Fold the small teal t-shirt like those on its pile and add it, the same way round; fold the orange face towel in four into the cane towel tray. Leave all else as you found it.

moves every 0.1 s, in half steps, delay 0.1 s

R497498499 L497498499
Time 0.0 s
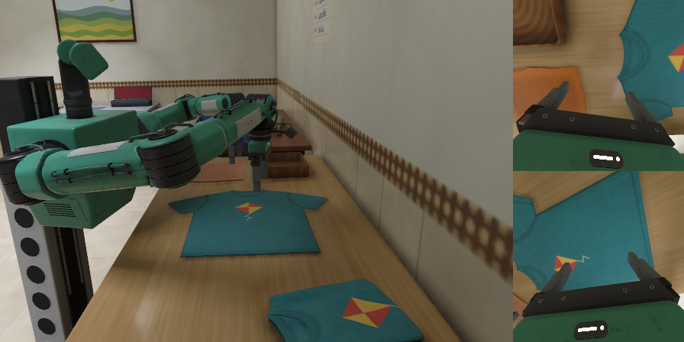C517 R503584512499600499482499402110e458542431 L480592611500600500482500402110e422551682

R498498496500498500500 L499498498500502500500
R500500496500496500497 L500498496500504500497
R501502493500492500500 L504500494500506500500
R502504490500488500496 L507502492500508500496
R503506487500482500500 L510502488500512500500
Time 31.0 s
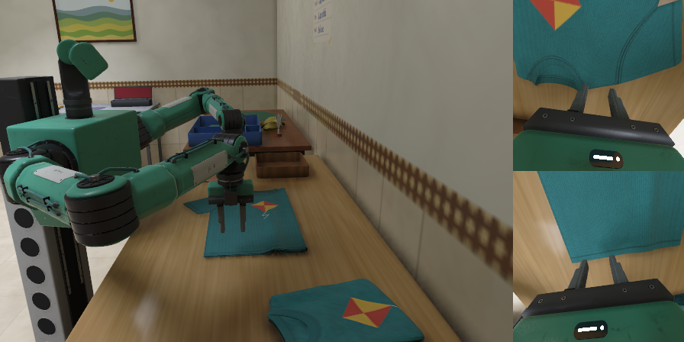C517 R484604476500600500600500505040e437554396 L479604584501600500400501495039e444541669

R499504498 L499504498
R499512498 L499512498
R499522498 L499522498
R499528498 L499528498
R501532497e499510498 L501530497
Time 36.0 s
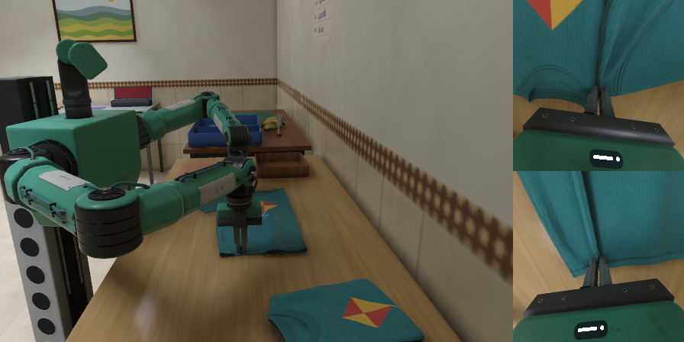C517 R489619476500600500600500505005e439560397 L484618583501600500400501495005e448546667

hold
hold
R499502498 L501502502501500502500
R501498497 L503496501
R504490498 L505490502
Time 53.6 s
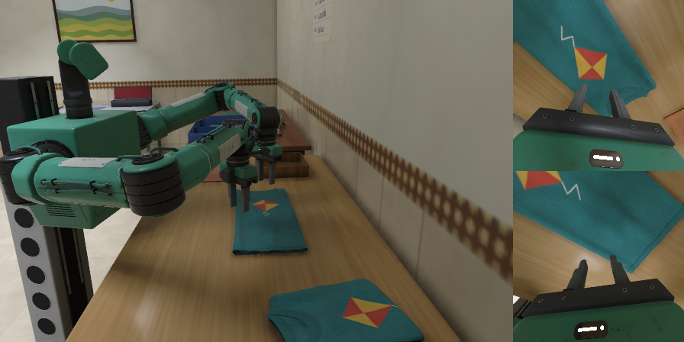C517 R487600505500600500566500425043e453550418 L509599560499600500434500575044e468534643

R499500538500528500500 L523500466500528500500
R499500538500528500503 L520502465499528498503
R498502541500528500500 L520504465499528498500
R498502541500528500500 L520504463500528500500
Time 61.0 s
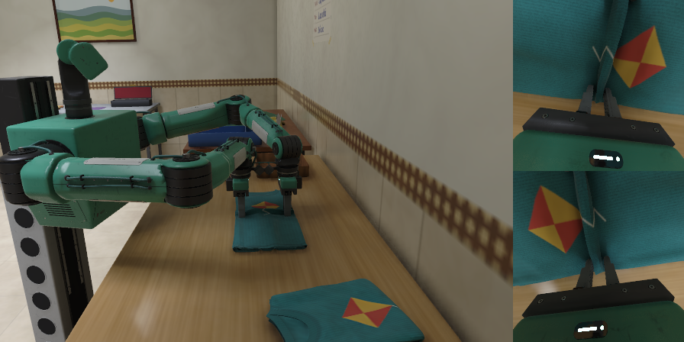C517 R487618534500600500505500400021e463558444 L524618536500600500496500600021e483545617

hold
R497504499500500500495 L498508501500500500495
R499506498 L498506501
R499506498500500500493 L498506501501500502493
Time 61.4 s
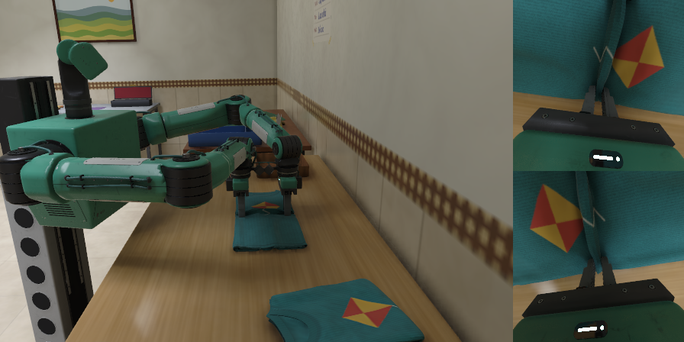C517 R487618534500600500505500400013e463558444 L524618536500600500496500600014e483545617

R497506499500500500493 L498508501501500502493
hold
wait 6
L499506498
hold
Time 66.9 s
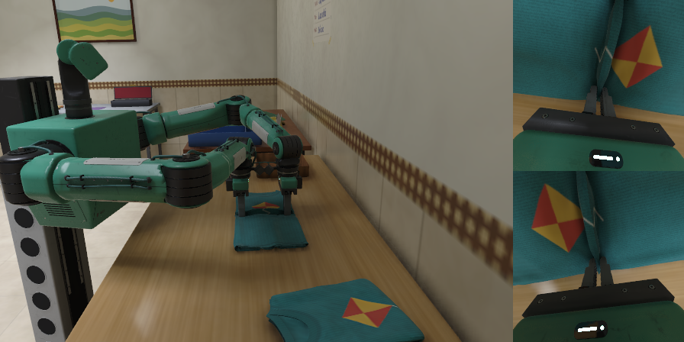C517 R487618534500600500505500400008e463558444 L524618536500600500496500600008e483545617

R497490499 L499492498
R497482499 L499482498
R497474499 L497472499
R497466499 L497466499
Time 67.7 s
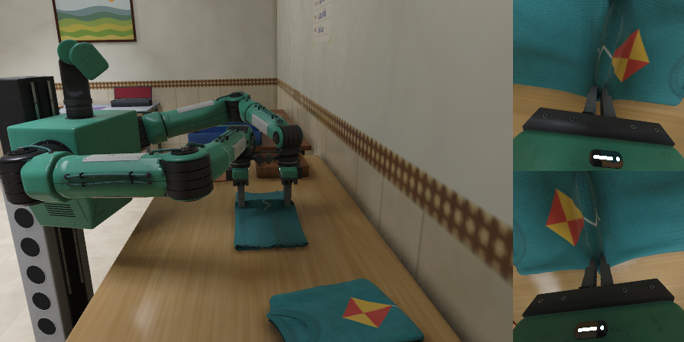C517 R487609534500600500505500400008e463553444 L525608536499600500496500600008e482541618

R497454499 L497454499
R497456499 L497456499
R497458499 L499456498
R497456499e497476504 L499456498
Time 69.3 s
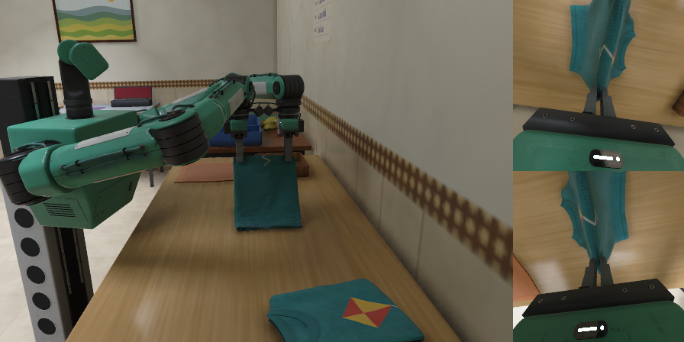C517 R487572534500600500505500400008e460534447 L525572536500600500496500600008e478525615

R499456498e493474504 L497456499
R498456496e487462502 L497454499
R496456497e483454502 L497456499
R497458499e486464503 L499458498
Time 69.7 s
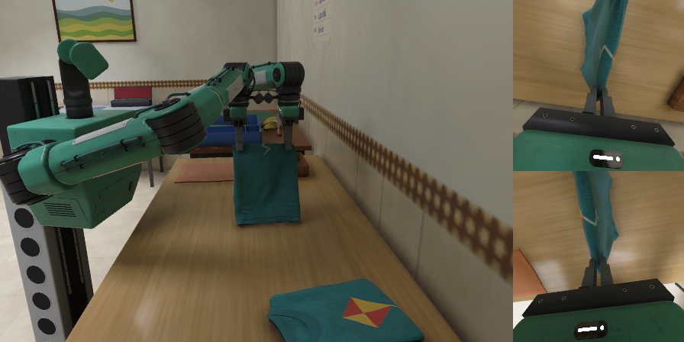C517 R487563534500600500505500400008e459528448 L525563536500600500496500600008e477520614

R497460499502500499500e492476506 L497460499
R497464499e494484505 L497464499
R499470498 L499470498
R497476499 L499476498
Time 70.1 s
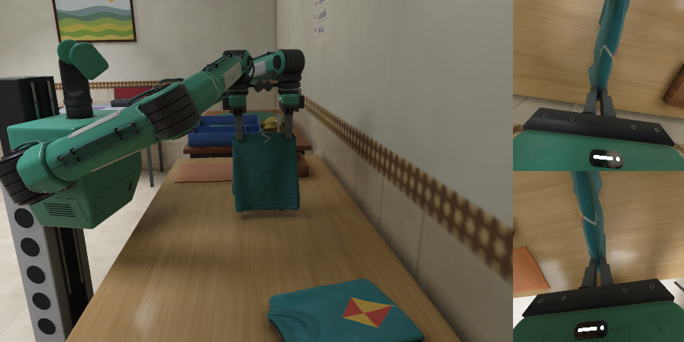C517 R487555534500600500505500400008e456521448 L525554536500600500496500600008e476517612

R497482499e496488504 L497482499
R497488499e495484503 L497486499
R497492499e496490502
R496496497
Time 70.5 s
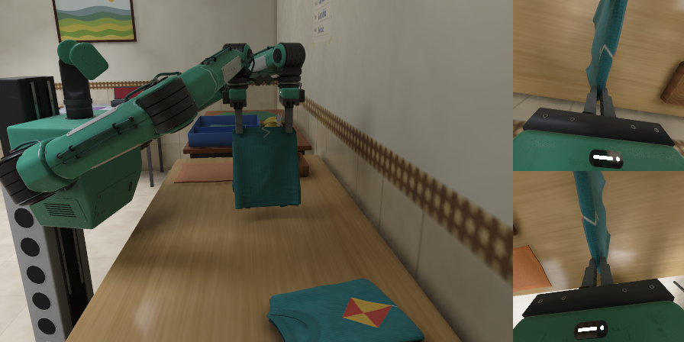C517 R488551534500600500505500400008e455518449 L525551536500600500496500600008e475516611

hold
hold
hold
hold
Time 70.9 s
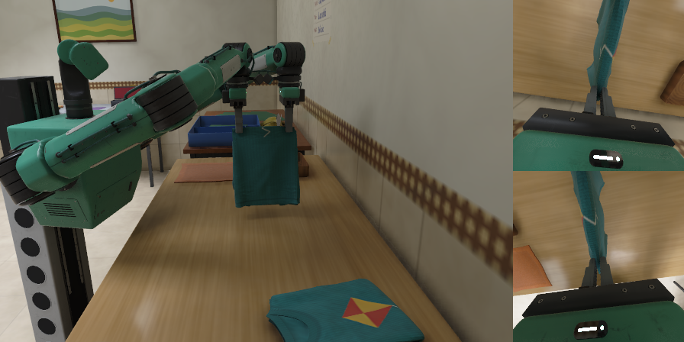C517 R488551534500600500505500400008e454517449 L525550536500600500496500600008e475516611

hold
hold
hold
hold
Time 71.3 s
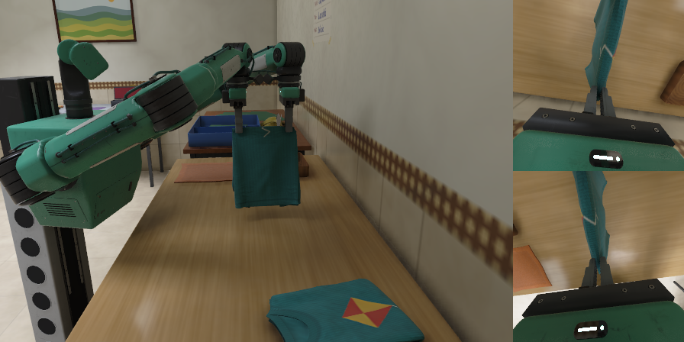C517 R487551534500600500505500400008e454517449 L525550536500600500496500600008e475516611

hold
hold
hold
hold
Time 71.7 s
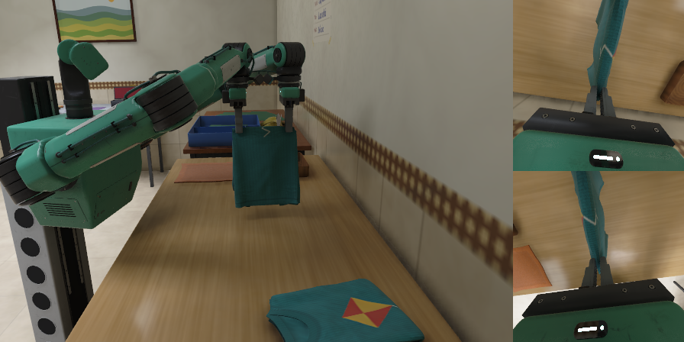C517 R487551534500600500505500400008e454517449 L525550536500600500496500600008e475516611

hold
hold
hold
hold
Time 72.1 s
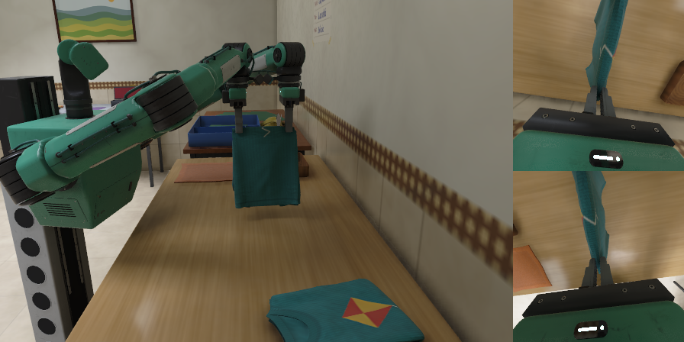C517 R487551534500600500505500400008e454517449 L525550536500600500496500600008e475516611

hold
hold
hold
R496498496500498500500 L496498496499498498500
R495498491500496500500 L495498494499496498500
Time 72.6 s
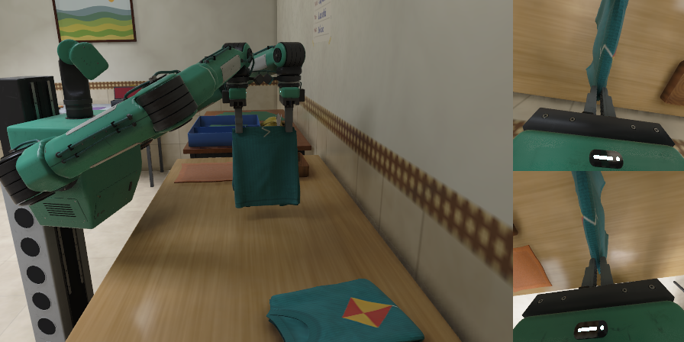C517 R487551534500600500505500400008e454517449 L525550536500600500496500600008e475516611

R495498485500494500500 L494496492502494499500
R493498481500494500500 L491498491502492499500
R490498476500492500500 L490498489500490500500
R489496474500488500500 L489496488500490500500
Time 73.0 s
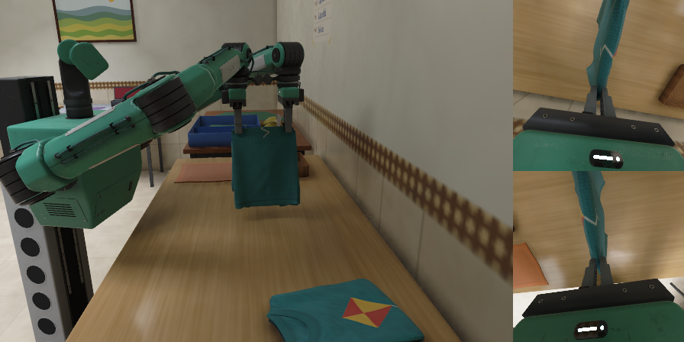C517 R487551531500600500508500400008e454518447 L524550535500600501491500600008e475515610

R489496470500486500500e488490472 L488496486500488500500
R489496465500486500500e481478467 L485498483500486500500
R488496459500484500500e484488463 L482498482500484500500
R487498457500482500500 L481496480500482500500
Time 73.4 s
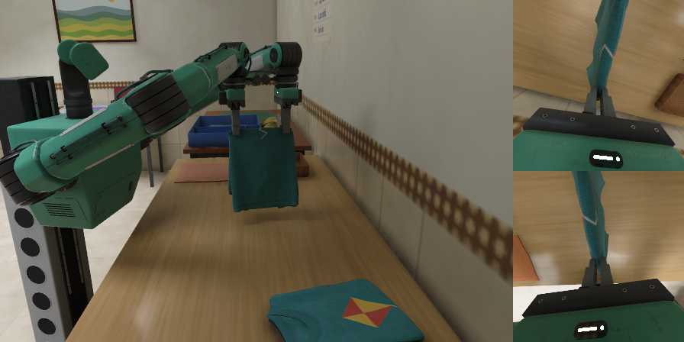C517 R485551525500600500518500402008e452516440 L522550532500600500482500598008e475514609

R489498452500480500500 L482496478500478500500
R487496448500478500500 L481496476500478500500
R485496445500476500500e483504453 L476498474500476500500
R486498442500474500500e470488450 L473498473500474500500
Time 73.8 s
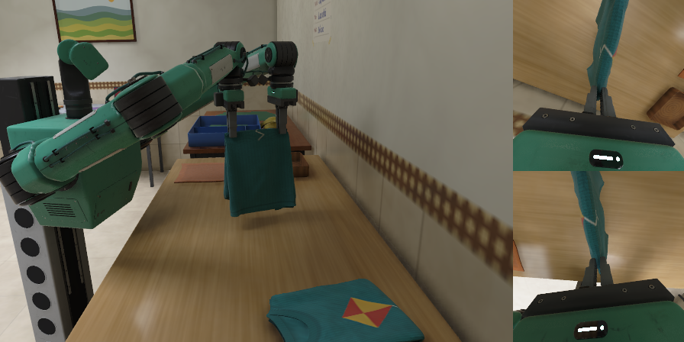C517 R483550515500600500532500405007e449517431 L519550527500600500468500595008e475513607

R485496440500474500500e470492450 L470498472500474500500e495486482
R485496440500474500500 L472496471500474500500
R488498441500474500500 L472496471500474500500
R493498441497474499500e475506454 L471498470500474500500
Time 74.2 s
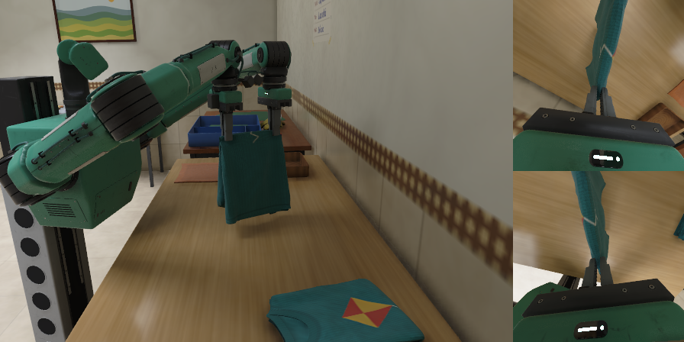C517 R481550503500600501550501413007e443516420 L513550521500600500450500587008e474510604

R491498442497474499500e465490457 L469498471500474500500
R489496443500474500500e468498458 L468496472500474500500
R489496443500472500500 L467496470499474498500
R493496443500472500500 L469498469500472500500
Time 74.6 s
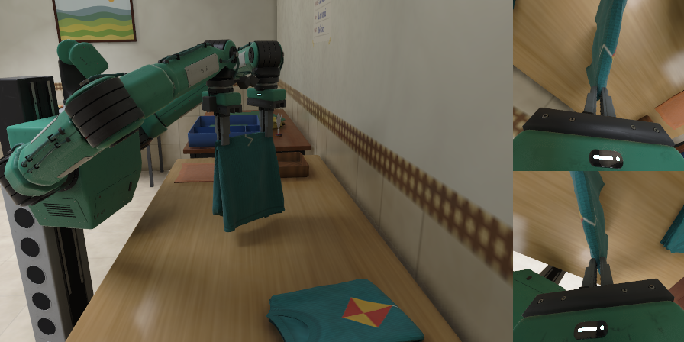C517 R479550490500600500566500425007e437516410 L507550515500600500434500575008e473507600

R494498445500474500500e472506463 L469498469500472500500e494484474
R494498447498474501500e465494466 L469498469500474500500e491482473
R492496448497474499500e468500467 L464496469500474500500
R494496447499474498500e475512468 L463496467500474500500
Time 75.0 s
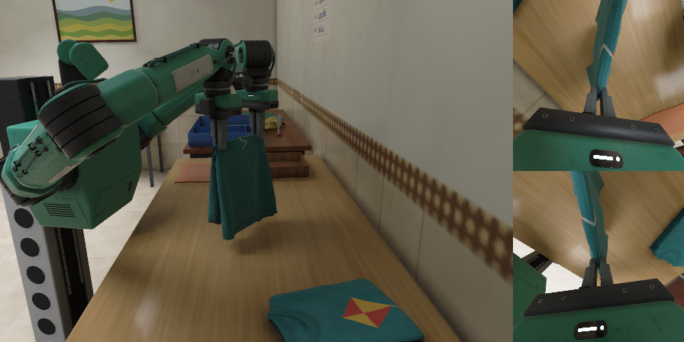C517 R478550478499600500580501439007e430518401 L501550508500600500420500560008e471503595

R496496448500474500500e471506470 L467498465500474500500
R496498448500474500500e468500472 L467498465500474500500
R497496450500474500500e471504474 L465498466500474500500
R495496451499474498500 L462496465500474500500
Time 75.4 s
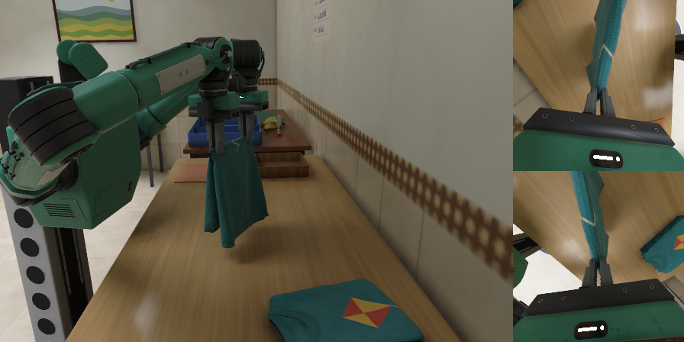C517 R477550466500600500590500456007e423519394 L494549500500600501410500544008e468500589

R496496453497474499500 L464498464498472501500
R496496453498474501500e476508479 L464496464497472499500
R497498454500472500500e470496481 L464498464500474500500
R498496456499472498500e472502480 L463498463500474500500
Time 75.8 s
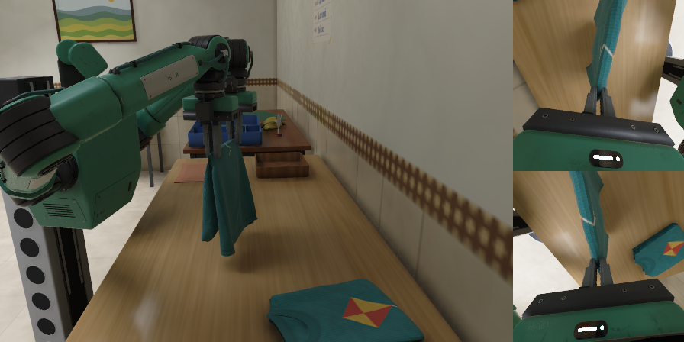C517 R477549455499600500597501475007e418521389 L487549492500600500403500524008e466497582

R498496456499474498500e479512481 L462498461500474500500
R499496458500476500500e486514485 L463496463500474500500
R498496461500476500500e480504488 L466496463500476500500
R498496465498476501500e477494489 L469498464500478500500
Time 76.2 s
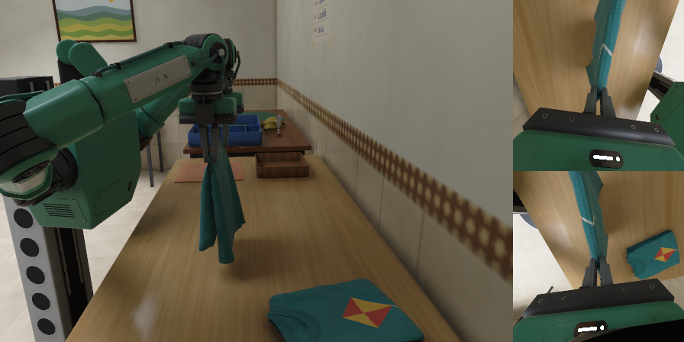C517 R477549445500600500600500494007e412523385 L479549483500600501400500505008e462494574

R498496470497480499500e482498491 L470498468498480501500
R497496472499482498500e488506490 L472498471497480499500
R498498474500482500500 L476498474500482500500
R497498477500484500500 L478496475500484500500
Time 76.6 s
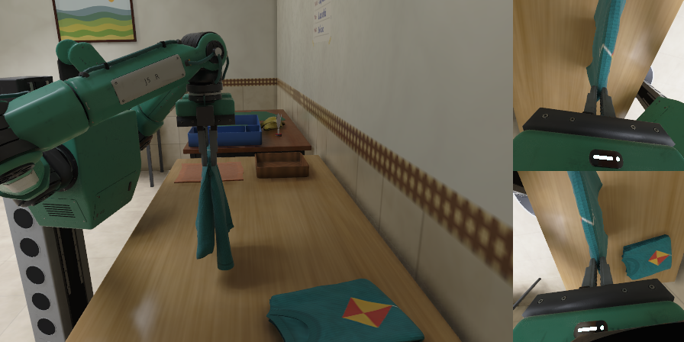C517 R477549438500600500600500510007e408522382 L473549475500600500401500489008e459492567

R498498483500486500500 L480498479500488500500
R497496486500488500500 L482498482500488500500
R498496487497490499500e492498497 L485498488500490500500
R497496490499492498500e491492500 L487498488499492498500
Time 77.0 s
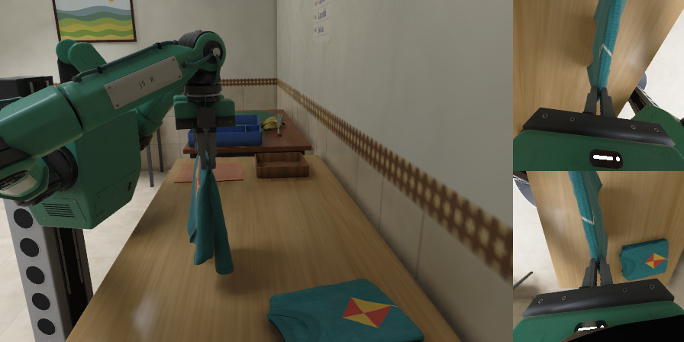C517 R477549433499600500598500521007e406524381 L469549470500600501402500479007e456491562

R497496495500494500500e491490500 L491498491499494498500
R498498496500496500500e494492501 L493498495500496500500
hold
hold
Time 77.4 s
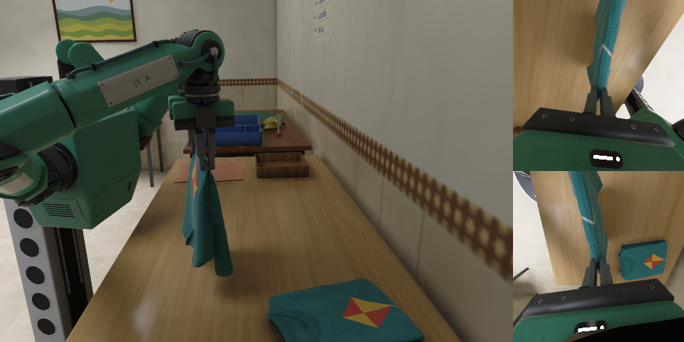C517 R477549431500600500597500525007e404522381 L467549467501600501403501475007e455491559

hold
hold
hold
R498498505 L498498505
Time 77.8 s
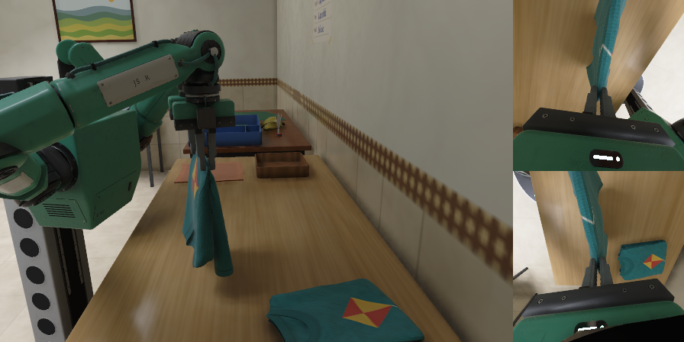C517 R477549431500600500597500525007e404522381 L467549467500600501403501474007e455491559

hold
L498498505
hold
hold
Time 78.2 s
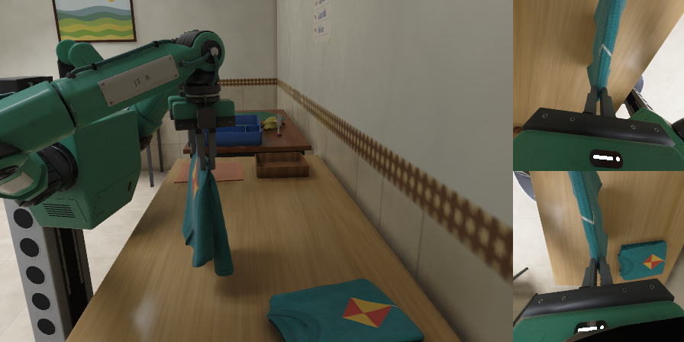C517 R477549431500600500597500525007e404522381 L467549468500600501403501474007e455491560

hold
B501499500
B505494500
B511484500
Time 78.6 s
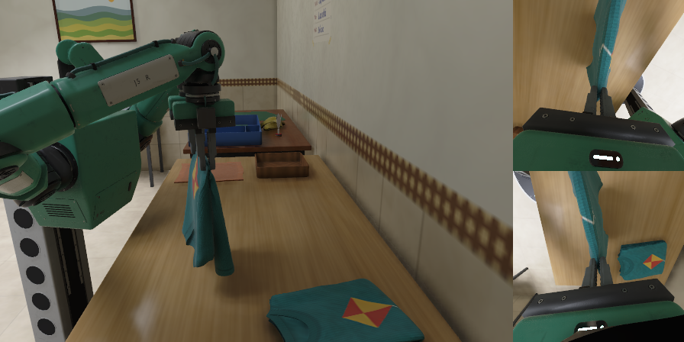C517 R477549431500600500597500525007e404522381 L467548468501600500403501474007e455491560

B519473501
B527464501
B532457501
R500498500 B536452501
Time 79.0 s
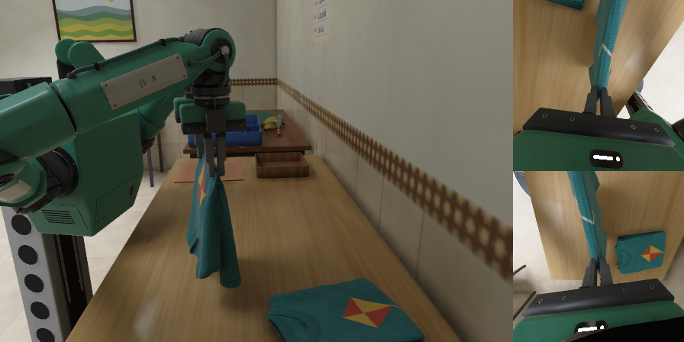C517 R484549418500600500597500526007e410522369 L474549454501600500403501474007e460491548

B537449501
B538449501
B536451501
B533456501
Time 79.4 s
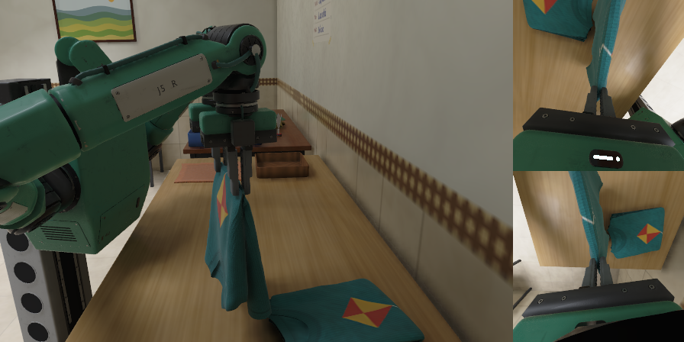C517 R496549393500600500597500526007e422522346 L486549430501600501403501474007e472491525

B527463501
B521471500
B514481500
B506492500
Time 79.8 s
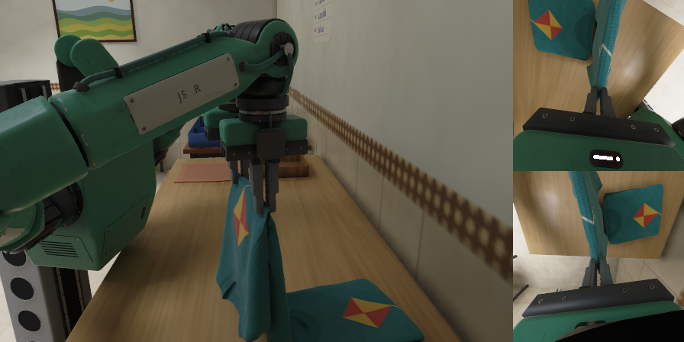C517 R504549377500600500597500526007e431522327 L495549413500600501403501474007e481490507

hold
hold
hold
hold
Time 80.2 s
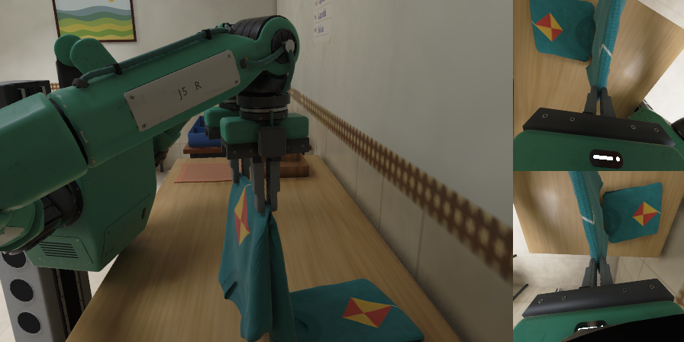C517 R504548377500600500597500526007e432522325 L494548413501600500404501474007e482490505

hold
hold
hold
L497498504
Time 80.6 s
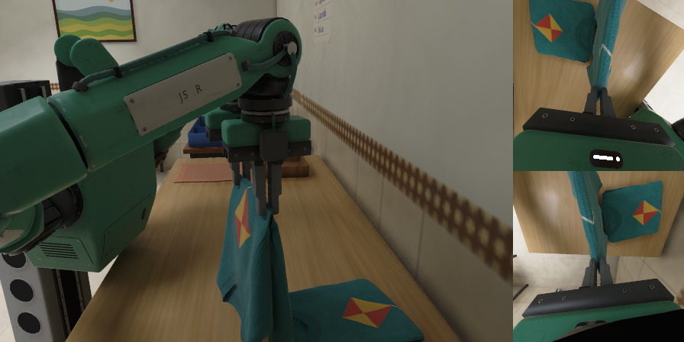C517 R505549376500600500597500526007e432522325 L495549412500600501403501474007e482491504

R498498501
hold
hold
hold
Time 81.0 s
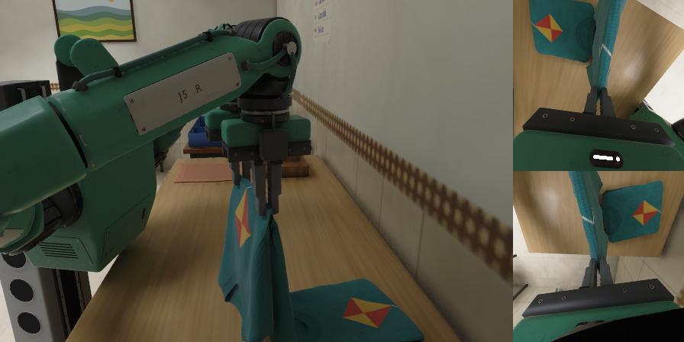C517 R505549376500600500597500526007e432522325 L495549412500600501403501474007e482491504

hold
hold
hold
hold
hold
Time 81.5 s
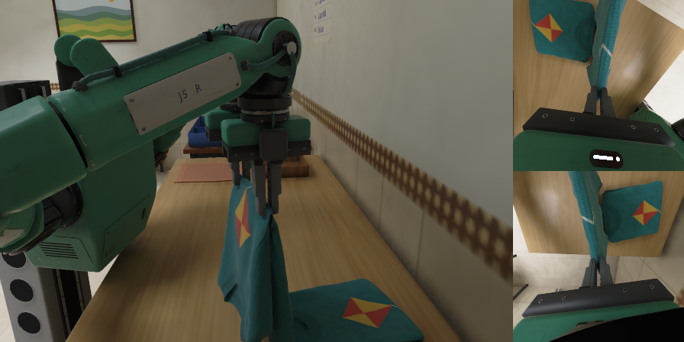C517 R505549376500600500597500526007e432522325 L495549412500600501403501474007e482491504

hold
R499498503 L499498503
R500500500 L500498500
R501500497 L504500498
R502500495 L504500496
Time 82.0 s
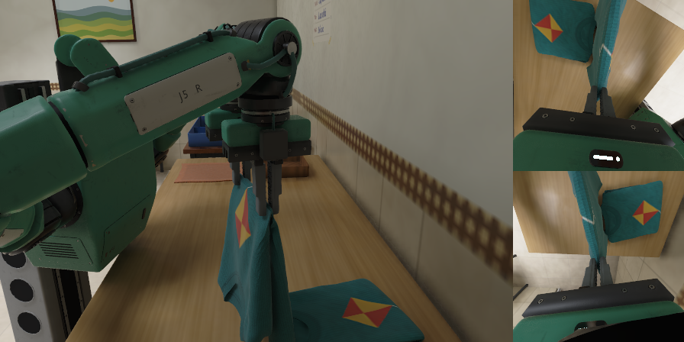C517 R505549376500600500597500526007e432522325 L495549412500600501404501474007e482491504

R504502494 L506502495
R505504493 L506502495
R507504492 L511504495
R510506493 L512506494498502501500
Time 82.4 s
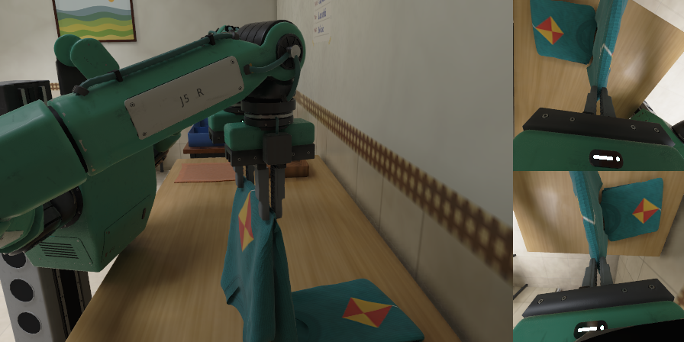C517 R506550374500600500597500526007e432523325 L497549411500600501404501474007e482492502

R512508494 L515508495
R516512496499502498500 L517510498
R518514500 L519512502
R519516502 L521514503
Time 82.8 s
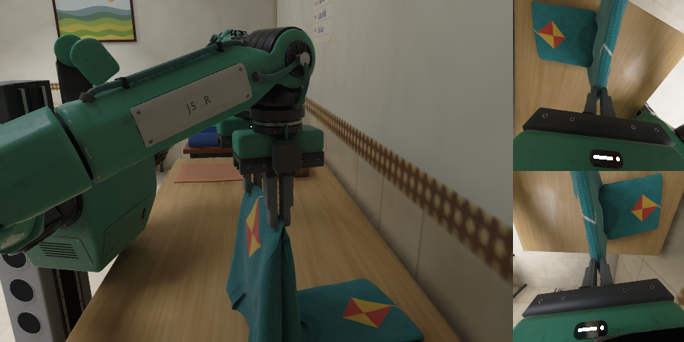C517 R509552372500600500597500526007e433524325 L500552409500600500403500475007e484495501

R520518503 L522518504e508512494
R522520504 L523520506
R524520508 L523520506
R525522510 L525524510
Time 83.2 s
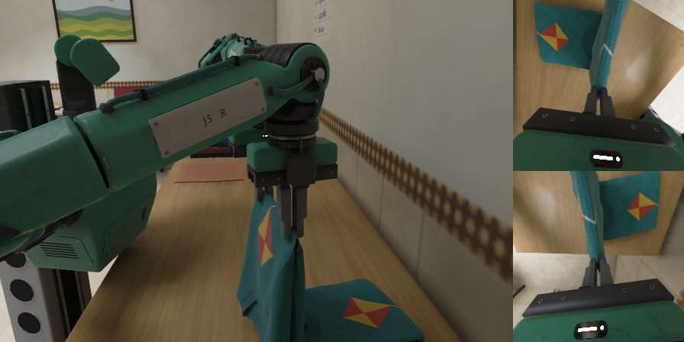C517 R514557372500600500597500525007e436526326 L505556409500600500403500475007e486497500

R526524512 L526526512
R525526510e522502512 L526526512
R526526512 L526526512
R526528512 L524528512
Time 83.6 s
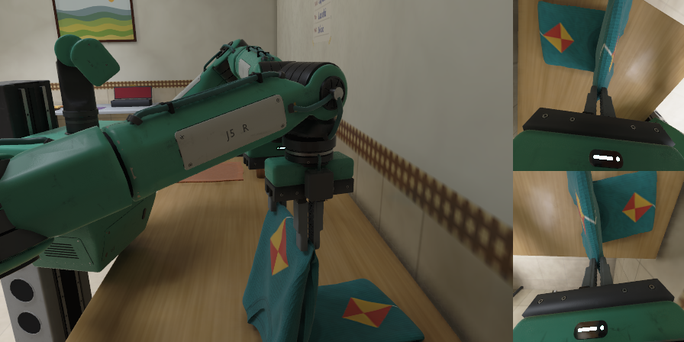C517 R520562374500600500597500525007e441527328 L512562411500600500403500475007e490501501

R529528512 L527530513e514516502
R529528512 L527530513e512516501
R529528512 L527530513
R526528512 L527528513
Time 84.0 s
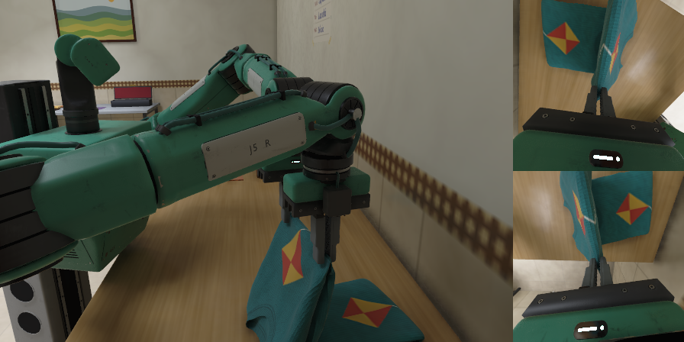C517 R526569376500600500597500525007e446528330 L518568413500600500403500475007e492504502

R528526511 L527526513
R526526512 L526528512
R525526510 L525528510
R525526510 L525526510
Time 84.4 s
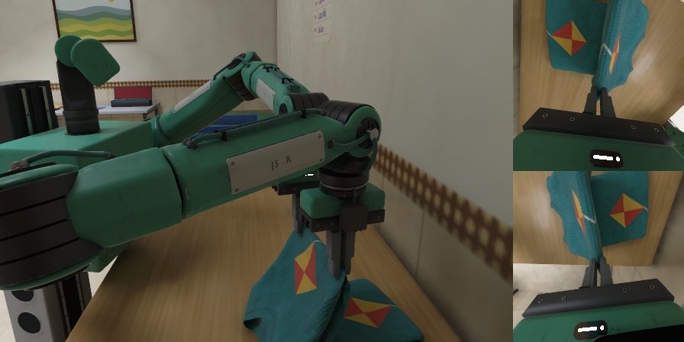C517 R532575378500600500597500525007e451531333 L524575415500600500403500475007e496508504

R524526508 L525524510e512520496
R525524510 L525524510e509518495
R525524510 L525526510e511520495
R527526509 L525526510
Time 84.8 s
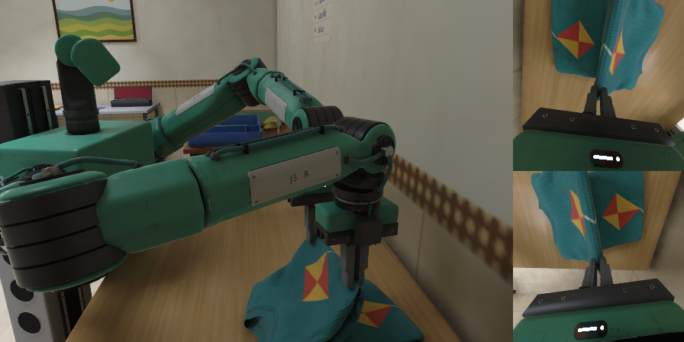C517 R538581380500600500597500525007e455533336 L530581417500600500403500475007e498512504

R527526509 L527526509
R525526510e526510520 L525526510
R525524510e524508521 L525526510
R525524510 L525526510
